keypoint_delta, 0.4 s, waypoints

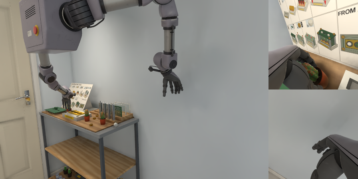R 203 173 995, 0 100 0, 65 0 76, 96, tips 15 -12 123, 26 105 124, 5 106 125, -16 106 122, -40 102 103. L -654 399 1617, 0 100 0, 33 0 -94, 42, tips 15 -18 125, 23 -74 126, 5 -74 126, -13 -72 122, -34 -75 109. Base. Camera 453, -1 14 99, 100 4 0

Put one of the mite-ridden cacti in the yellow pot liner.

R500500500 L500492501494501515505501484t501488497i499508499m500504499r500503500l501505500
